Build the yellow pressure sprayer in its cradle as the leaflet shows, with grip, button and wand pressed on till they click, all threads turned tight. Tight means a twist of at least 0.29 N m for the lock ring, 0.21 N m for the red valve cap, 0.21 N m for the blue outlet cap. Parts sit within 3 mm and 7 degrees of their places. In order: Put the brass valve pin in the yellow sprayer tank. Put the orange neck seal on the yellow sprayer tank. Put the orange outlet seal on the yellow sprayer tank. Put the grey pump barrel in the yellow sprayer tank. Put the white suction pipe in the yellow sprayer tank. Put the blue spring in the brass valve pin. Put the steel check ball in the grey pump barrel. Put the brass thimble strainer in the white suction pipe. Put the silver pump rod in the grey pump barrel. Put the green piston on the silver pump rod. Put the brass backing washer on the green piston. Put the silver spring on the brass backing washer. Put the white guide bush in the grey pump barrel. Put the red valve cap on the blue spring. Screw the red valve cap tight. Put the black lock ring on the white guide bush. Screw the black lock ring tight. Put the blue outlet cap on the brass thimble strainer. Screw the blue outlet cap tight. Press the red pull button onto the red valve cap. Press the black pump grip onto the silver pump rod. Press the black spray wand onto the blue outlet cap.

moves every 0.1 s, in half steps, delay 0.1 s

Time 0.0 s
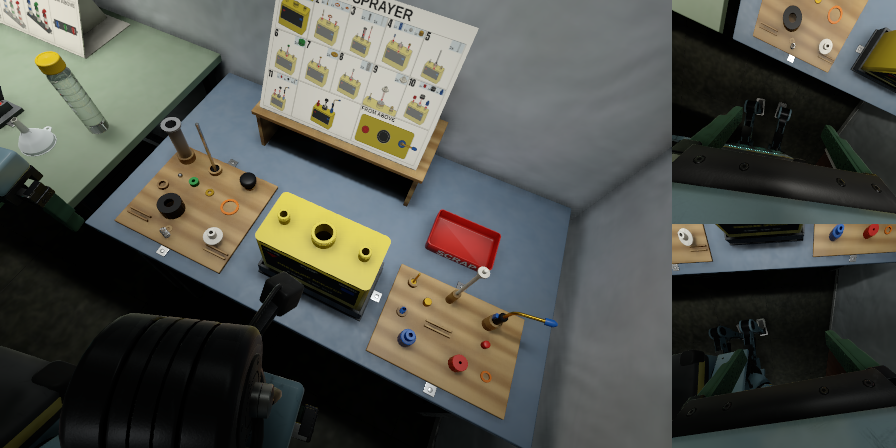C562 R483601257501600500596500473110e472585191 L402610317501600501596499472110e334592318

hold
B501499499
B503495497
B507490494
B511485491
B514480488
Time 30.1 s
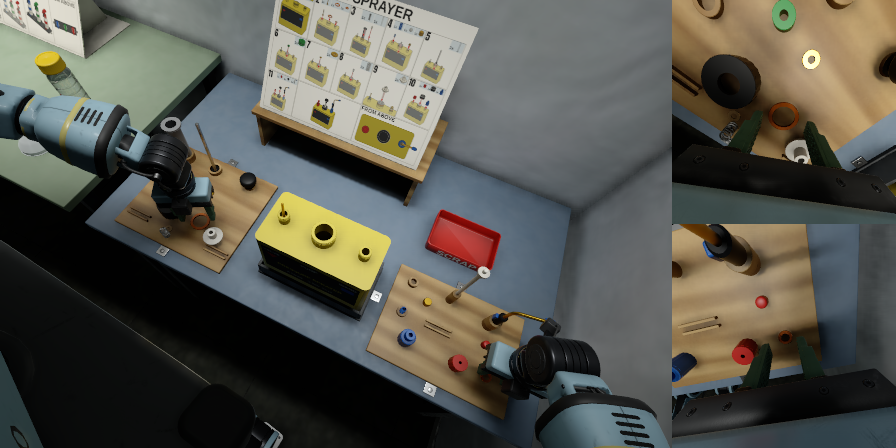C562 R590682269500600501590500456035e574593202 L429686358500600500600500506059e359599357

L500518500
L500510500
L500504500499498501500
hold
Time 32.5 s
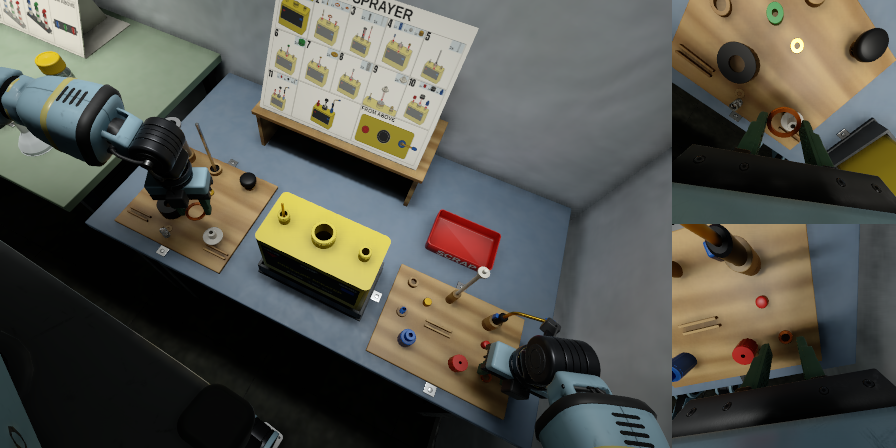C562 R590681269500600501590500456035e574593202 L434668352500600500600500503045e360591358

L562440440499518501500
L565444440500518500500e575468510
L569444445500518500500e582466506
L574442451500518500500e583468502
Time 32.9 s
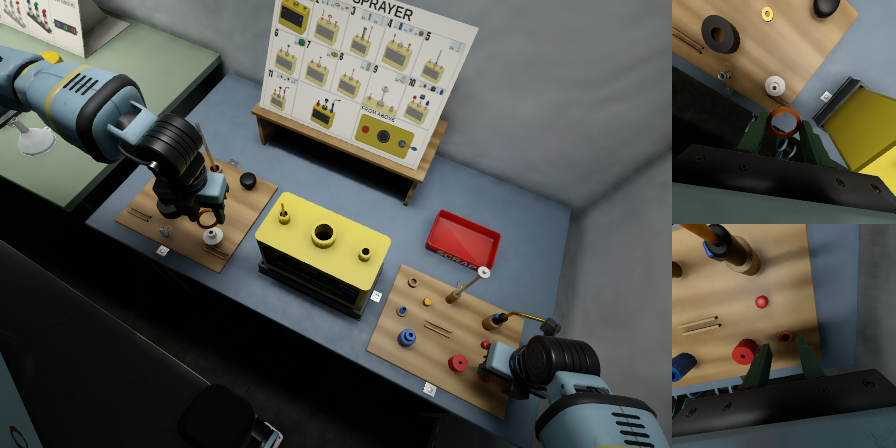C562 R590681269500600501590500456035e574593202 L447654339500600500600500490045e375585361

L580442459499516499500e584472496
L583440467499516499500e584470491
L584444477500518500500e584470485
L588444484500518500500
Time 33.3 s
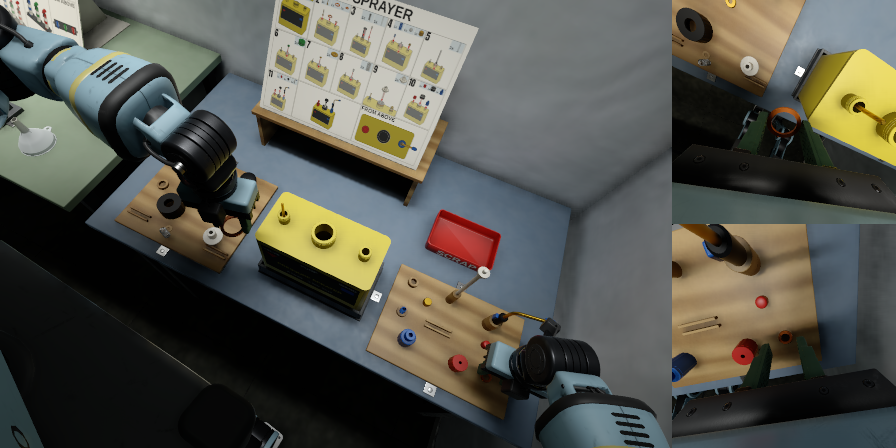C562 R590682269500600500590500456035e574593202 L464641330500600500597500478045e394579360

L591444492500518500500
L592446500501516499500
L592452502500516497500
L589460502499516499500
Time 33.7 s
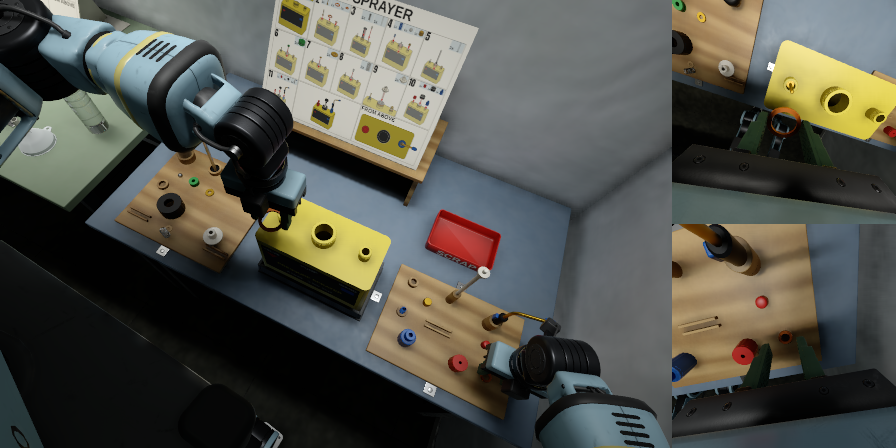C562 R590682269500600501590500456035e574593202 L484629328500600500594500465045e412573354

L578486502500512500500
L562516503501508499500
L541548503
L521562502
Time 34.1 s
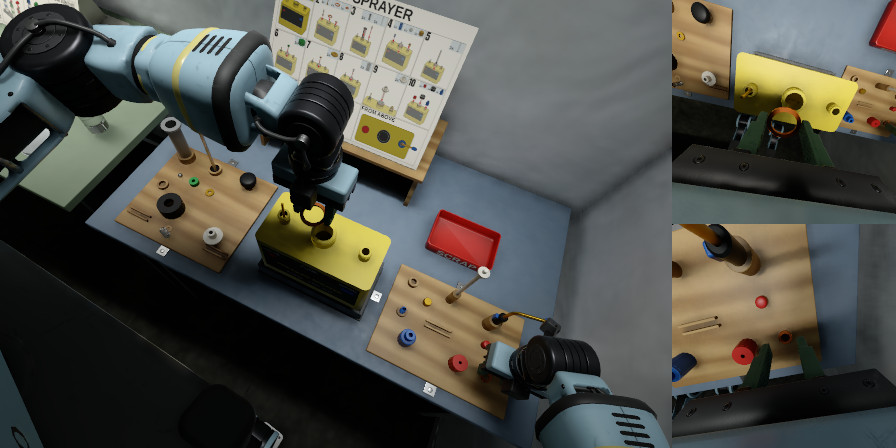C562 R590682269500600501590500456035e574593202 L500626328499600500590500456045e426573347

L508556500
L503540500
L500520500e500502500
hold
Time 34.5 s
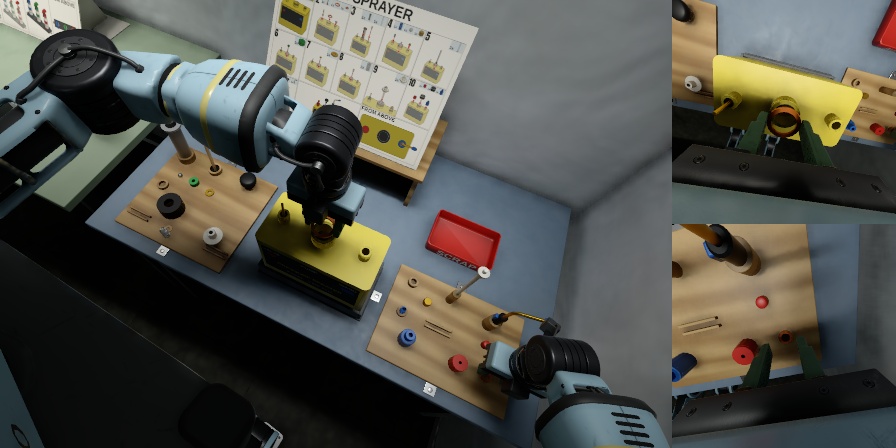C562 R590682269500600501590500456035e574593202 L503637328500600500590500456045e429579346

L500500500
R500502500
hold
hold
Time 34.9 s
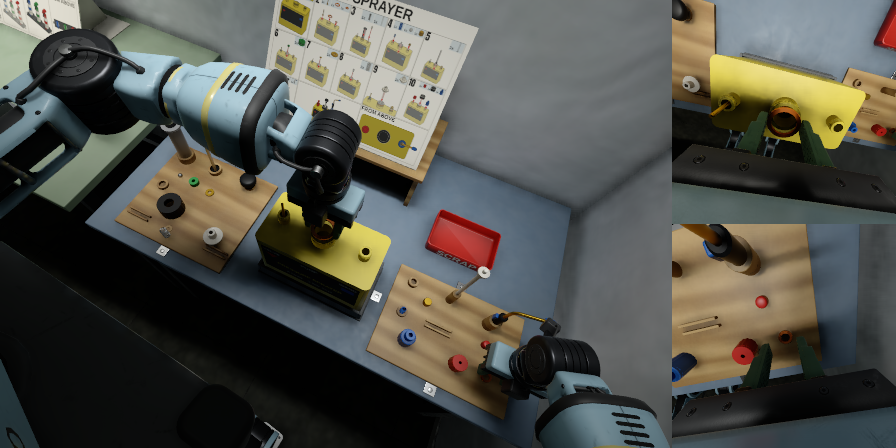C562 R590682269500600501590500456035e574593202 L503638328500600500590500456045e429579346

hold
R500502500 L500502500
R500506500 L500506500
R503508500 L501508501
R503510500 L501510501
R501510499 L501510501
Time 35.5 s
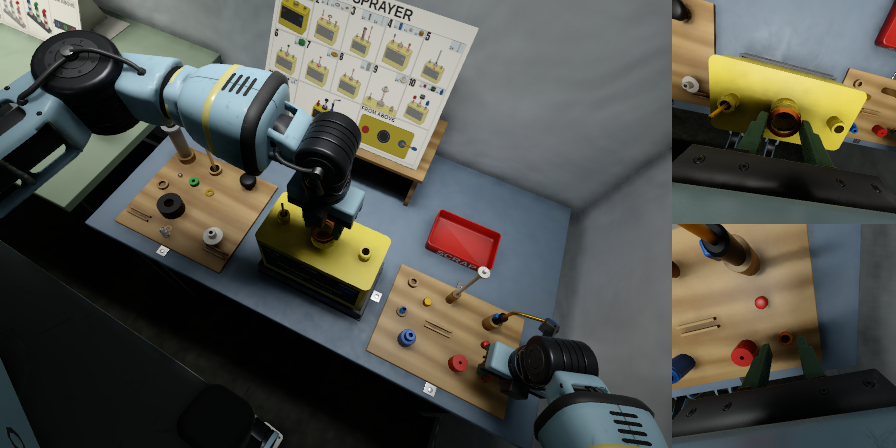C562 R590683269500600501590500456035e574593202 L503639328500600500590500456045e429579346

R500510500 L500510500
R500510500497500500500 L500510500
R501510499 L500510500
R501510499500500500500 L501508501
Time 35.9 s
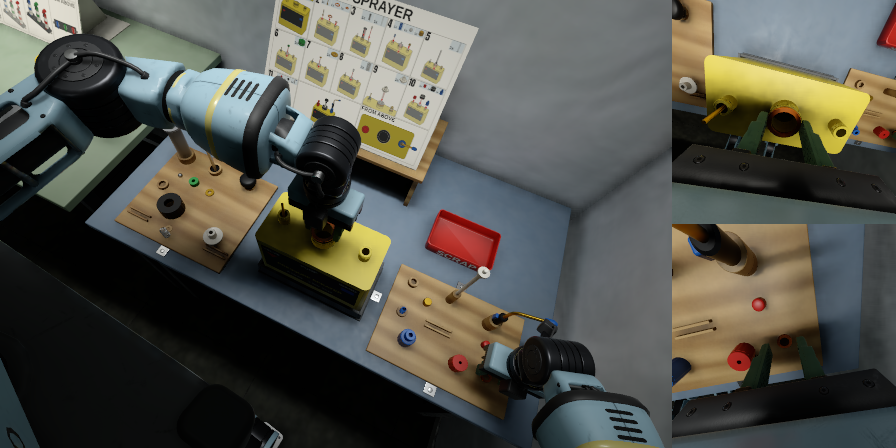C562 R590685269500600500590500456035e574594204 L504641328500600500590500456045e429581346

R500498500500500500500 L500500500
hold
hold
hold
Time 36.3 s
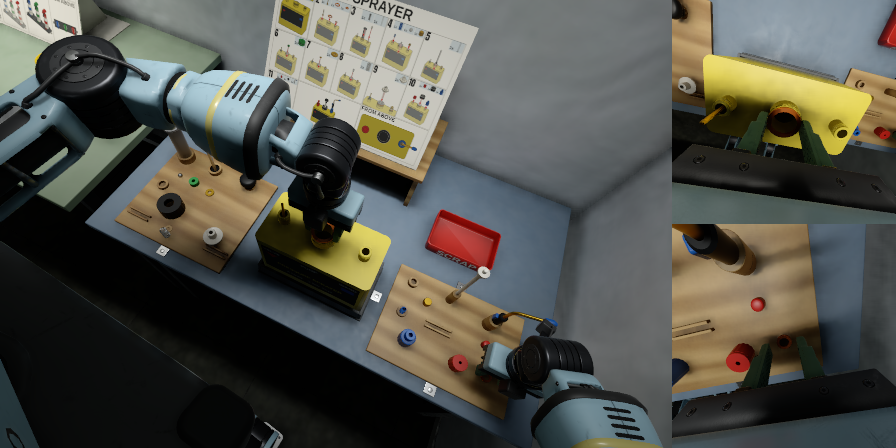C562 R590685269500600499590500456035e574594204 L504641328500600500590500456045e429581346

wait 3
L500498500
L500496500
L501496501
hold
L501502499
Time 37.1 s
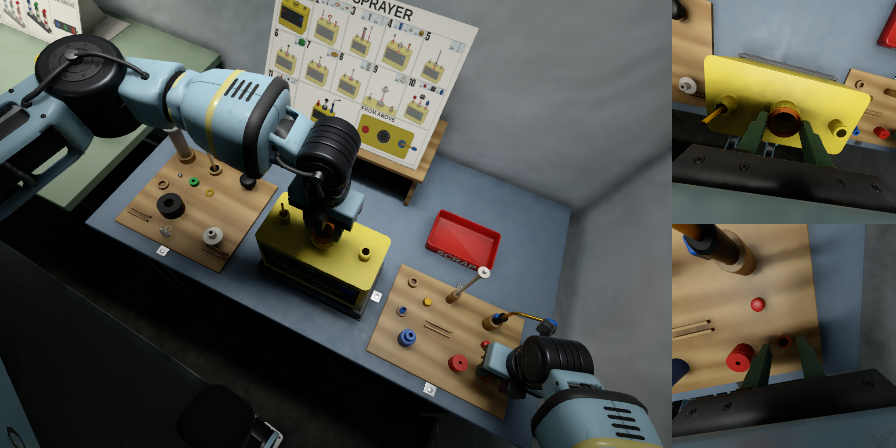C562 R591685269500600499590500456035e574594204 L504641328500600500590500456045e429581346

L501504499
L500506500
L500506500
hold
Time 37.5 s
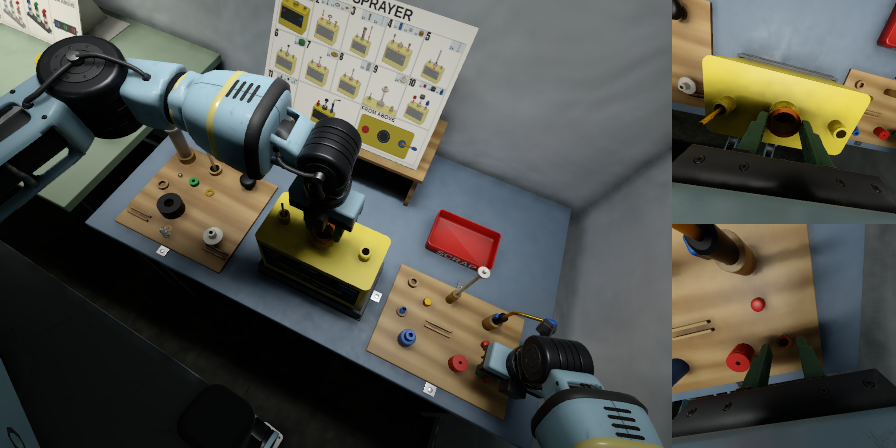C562 R590685269500600499590500456035e574594204 L504641328500600500590500456045e429581346

L500500500
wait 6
L499498501
L499496501
hold
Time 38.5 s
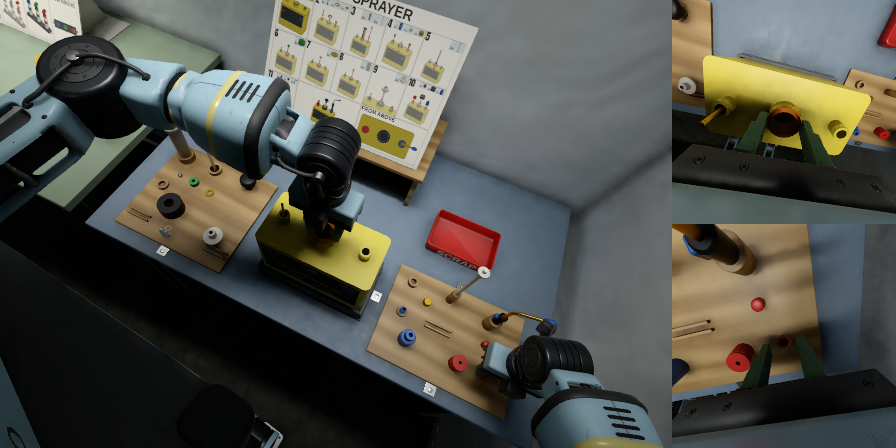C562 R591685269500600499590500456035e574594204 L504641328500600500590500456045e429581346

L500498500
L501502501
L501504501
L500508500
hold
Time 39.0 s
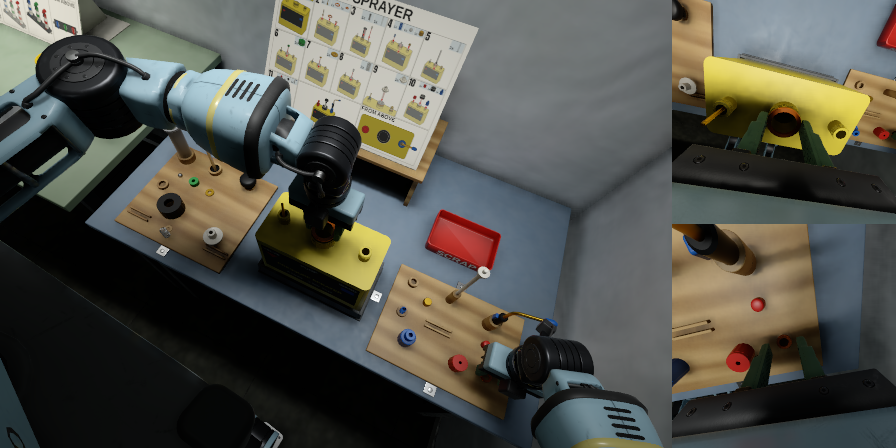C562 R591685269500600499590500456035e574594204 L504641329500600500590500456045e429581346

L500500500
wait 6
R500508500
R500516500
R501518499
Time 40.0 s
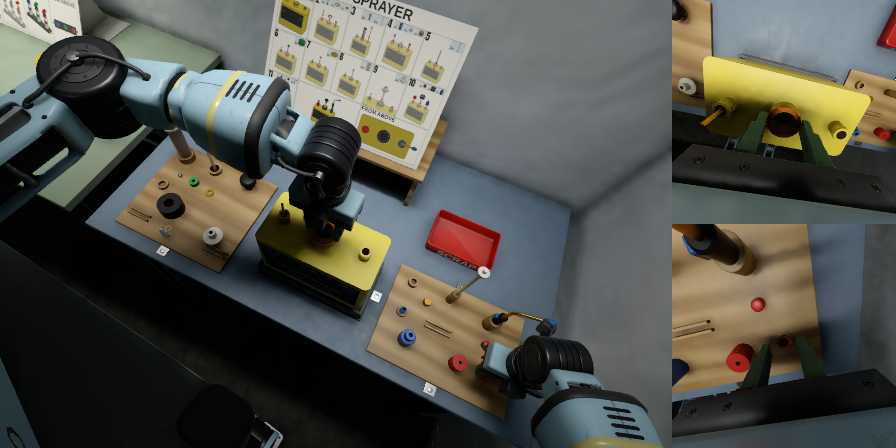C562 R591686269500600499590500456035e574594204 L504641329500600500590500456045e429581346

R501516499
R500510500
hold
hold
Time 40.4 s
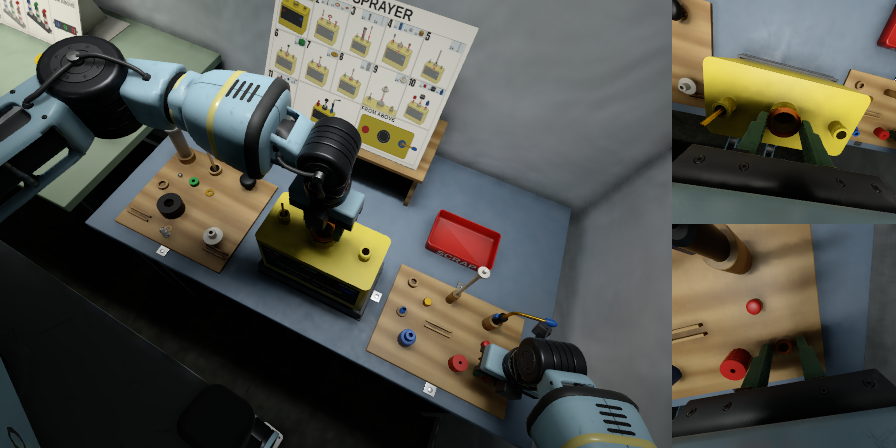C562 R591689269500600499590500456035e574595205 L504641329500600500590500456045e429581346

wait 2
R500504500 L499500499500500500512
R500506500501500501482
L500500500
hold
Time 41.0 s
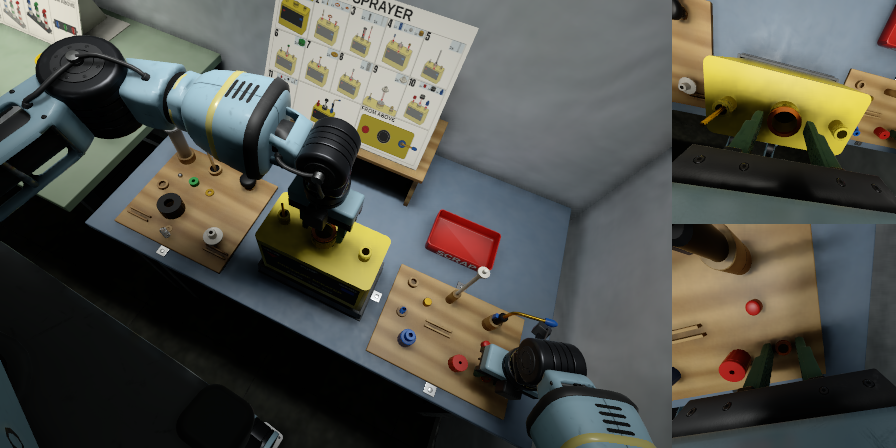C562 R591689269500600500590500455024e574596205 L504641328500600500590500456057e429581346

hold
R497504500
hold
R497504500
R497504500500500500500
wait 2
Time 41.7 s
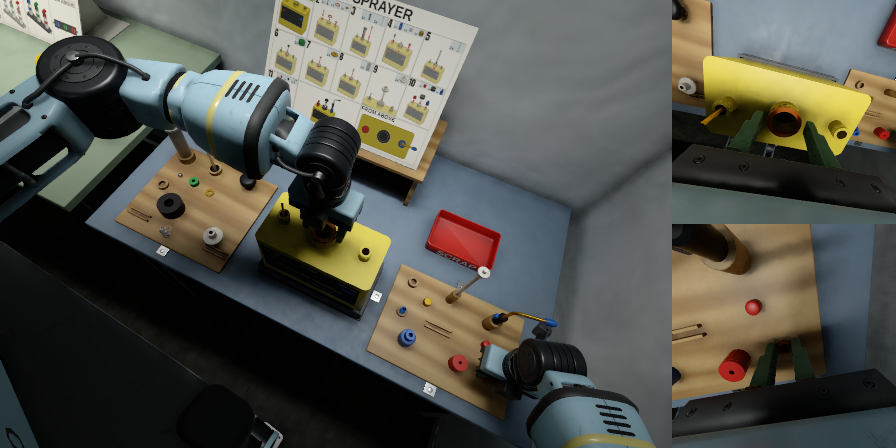C562 R591689269500600500590500456021e574596205 L504641328500600500590500456057e429581346

R499488501 L500482500
R494468503 L499462501
R482446513 L491440508
R465436524 L478428517500500500503
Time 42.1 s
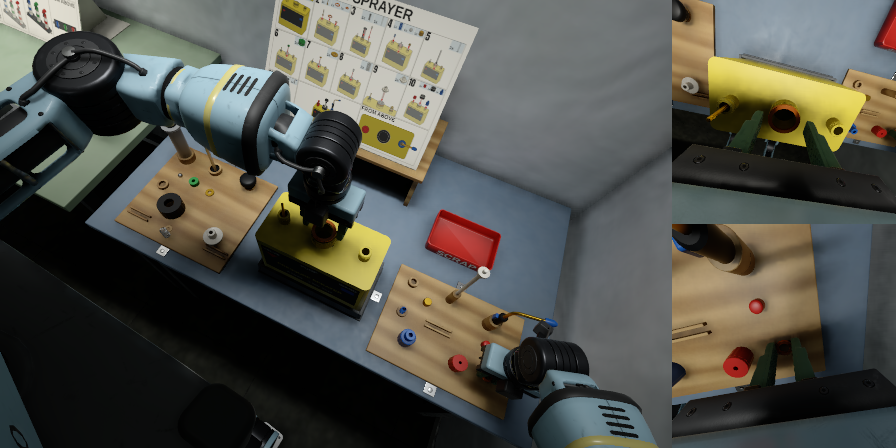C562 R590686270500600500590500456021e574595204 L504637329500600500590500456057e429579346

R446436536 L460436534
R433442545e503482521 L443460547499498501500
R427444551e504480534 L428486561499496501500
R427442554 L421506568500496500500
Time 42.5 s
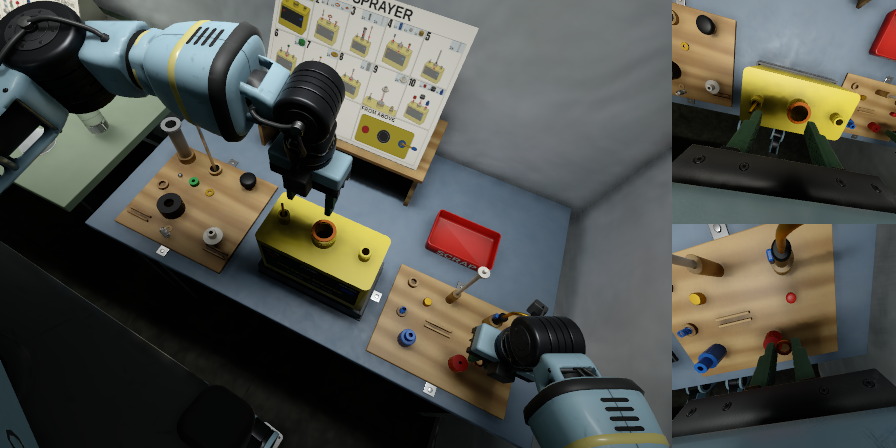C562 R580673277500600500590500455021e574591205 L496625335500600500590500457060e420573350

R427444551 L419516569
R427444551 L421518568500498500500
R427444551 L421520568500496500500e416510521
R427442551500498500500 L418520567e419506515
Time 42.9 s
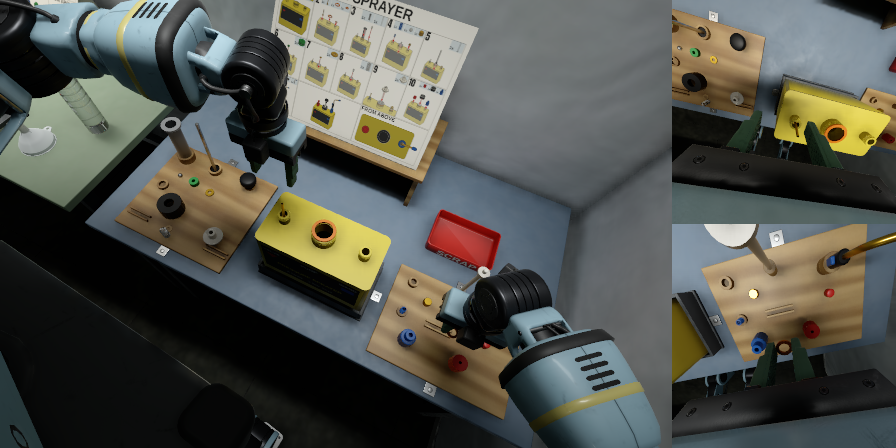C562 R564661288500600500590500456021e575588214 L479627350501600500591499459060e402575358

R427444551 L418518567500496503500
R427446551e490476566 L418520567500496503500
R427444551e486468567 L421518568500496500500
R427444551e482470569 L421518568
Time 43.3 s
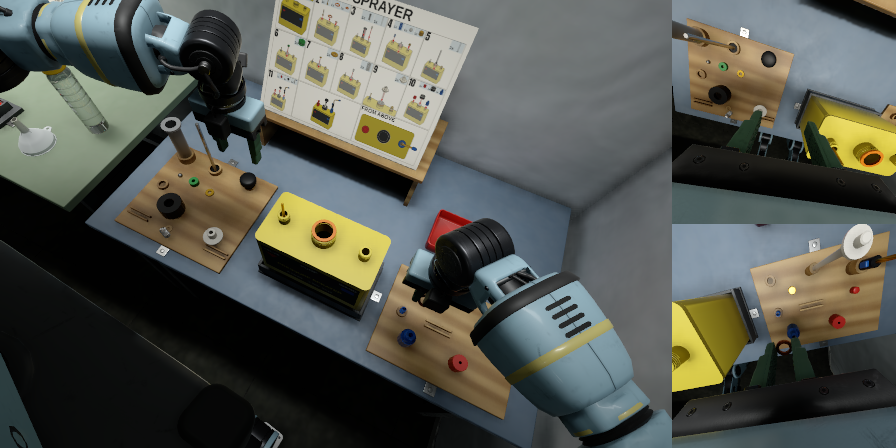C562 R548648300500600500590500456021e573583228 L461631365500600500592500461060e384577360

R428442552e477470570 L419518569500496500500
R430446551e475470567 L419520569
R436452545e473474560 L421520568500496500500
R445464537e475480550 L421518568
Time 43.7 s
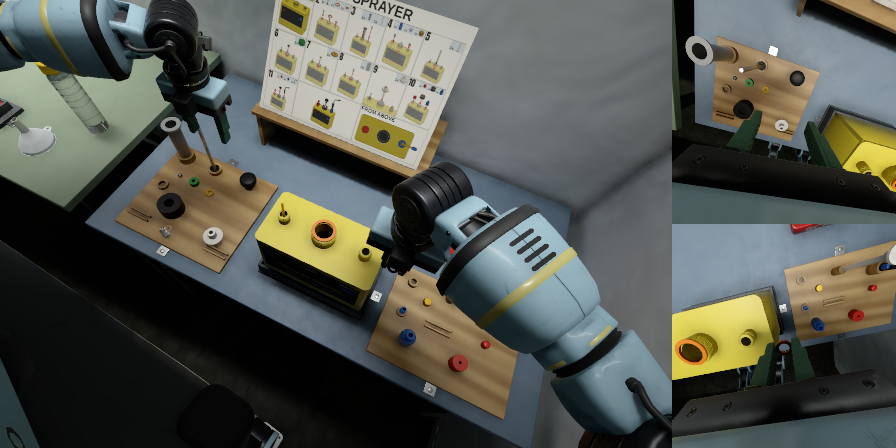C562 R532636311500600500590500456021e569576243 L443635380500600499593500463060e369580360

R461490528e482490536 L421518568501496501500
R475520517 L421518568501496501500
R488534508 L422518566500496500500
R497532503 L427520562
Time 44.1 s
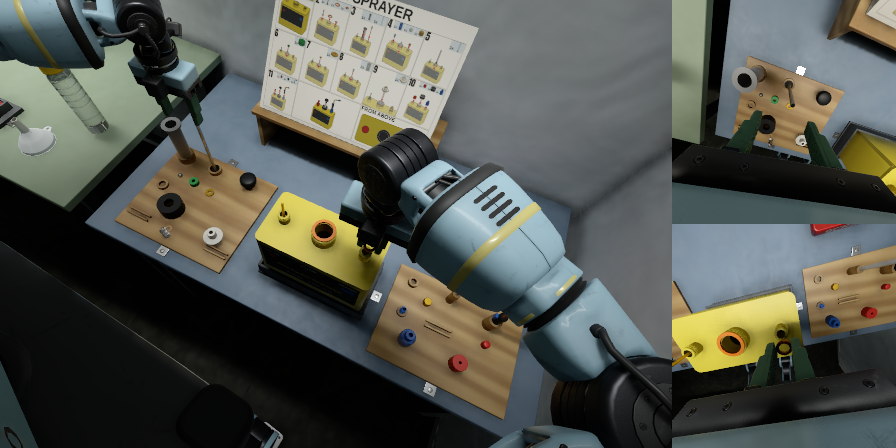C562 R523633317500600500590500456021e564574252 L426639395500600500594500466060e359583358

R500518500 L441532549
R501506499 L460544534503498500500
L482544516
L494536505
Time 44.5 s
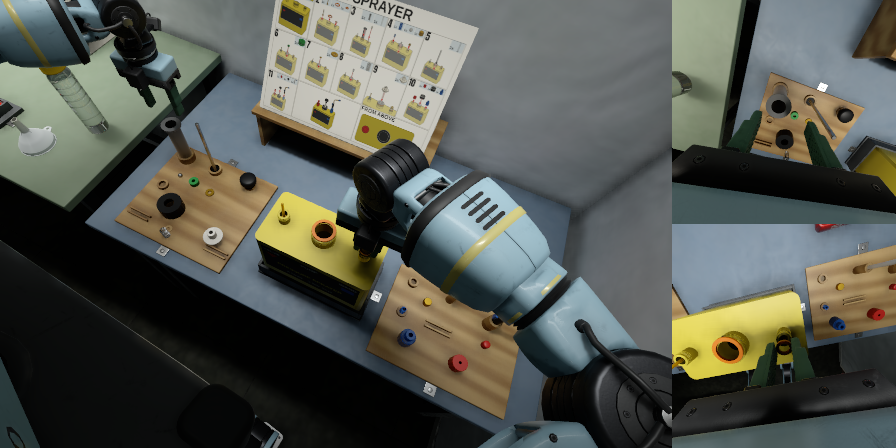C562 R523637318500600500590500456021e564576253 L413646406500600500595500467060e354586356

L500520500500500500500
L501508499
R500500500
hold
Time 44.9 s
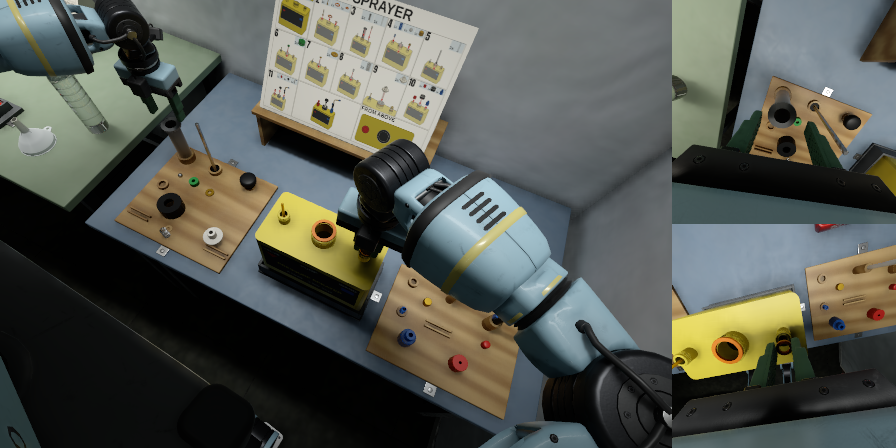C562 R523637317500600500590500456021e564576253 L412651406500600500595500468060e354588356

hold
R500502500 L500502500
R500506503 L499506499
R501510504 L499508499
R501510504 L499510499
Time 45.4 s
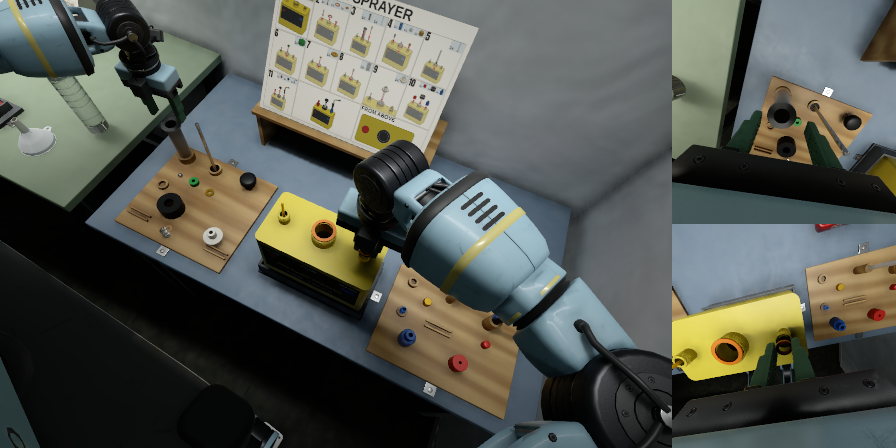C562 R523638318500600500590500456021e564576253 L412652406500600500595500468060e354589356

R501508501 L499510499
R501508501 L497510497
R501510501 L497510497
R500510503 L499510499
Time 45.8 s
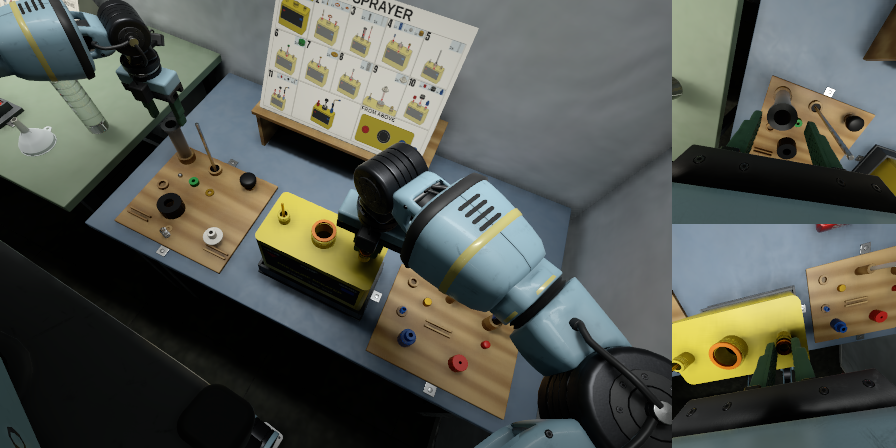C562 R523640318500600500590500456021e564577254 L412654406500600500595500468060e354589356

R500508503 L499510499
R500504500 L500510500
L500510500
L500510500e500496500
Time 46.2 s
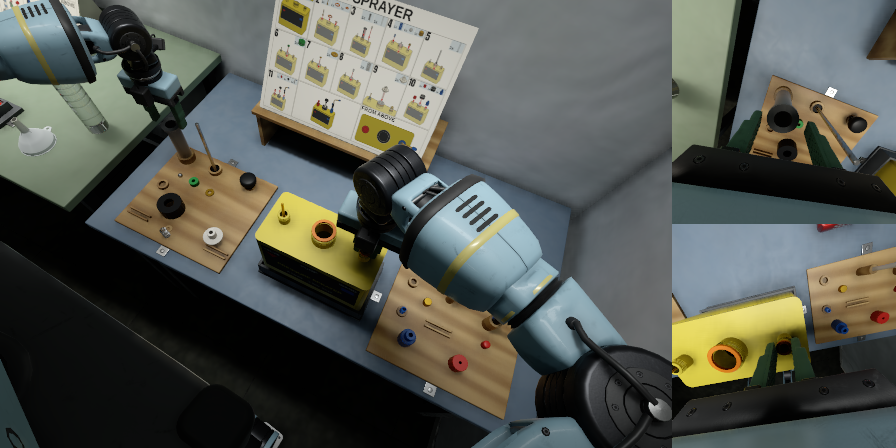C562 R523641319500600500590500456021e564578254 L412656405500600500595500468060e354590356

R500500500 L500496500e500498500
hold
hold
hold
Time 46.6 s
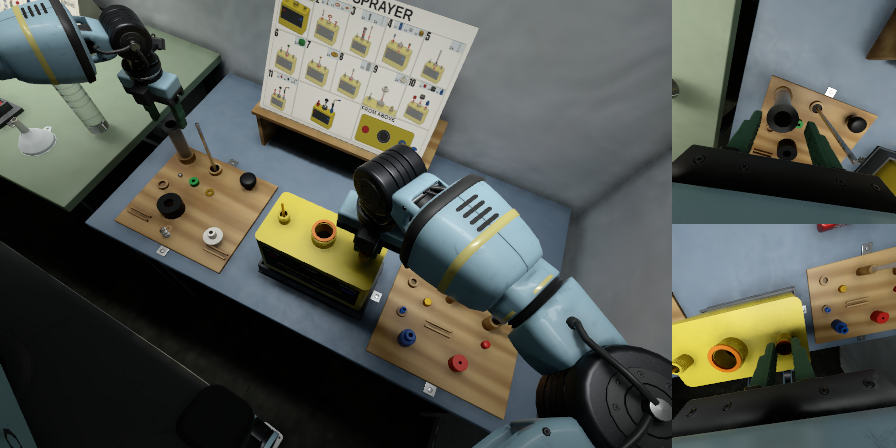C562 R523641319500600500590500456021e564578254 L412656405500600500595500468060e354590356

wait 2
L499506501
L497512503
L497514503
L500512500
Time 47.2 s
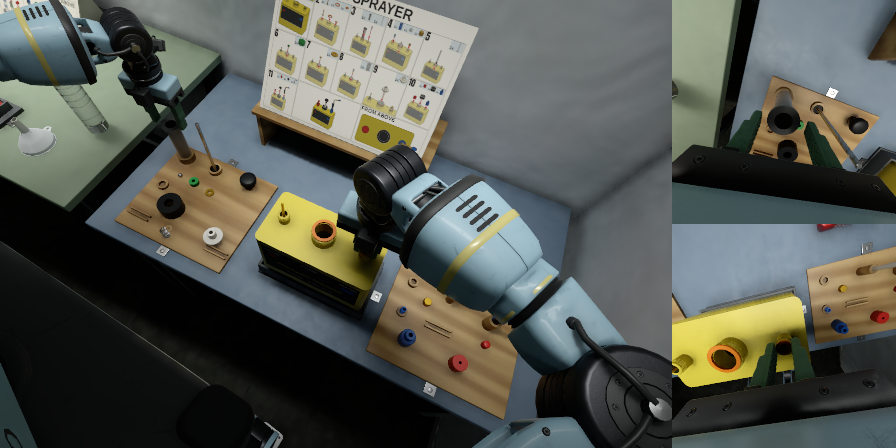C562 R523641319500600500590500456021e564578254 L411657406500600500595500468060e354591356

L500508500
hold
hold
hold
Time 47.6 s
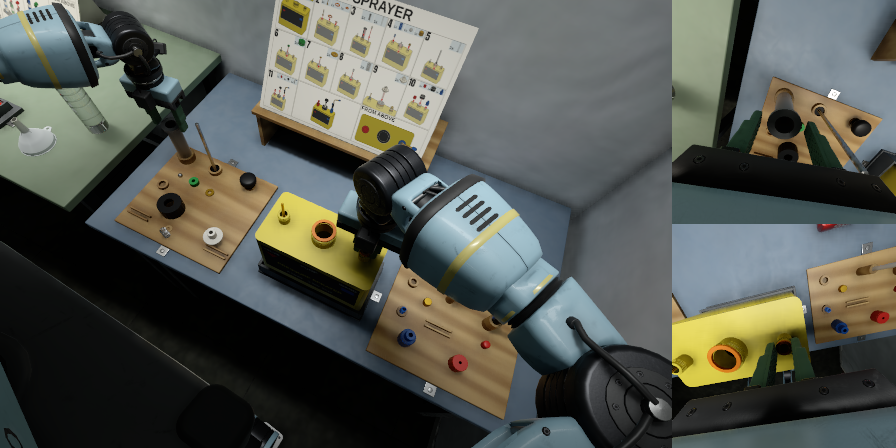C562 R523641319500600500590500456021e564578254 L411659406500600500595500468060e354591356

hold
R500500500500500500512 L500500500500500500480
hold
hold
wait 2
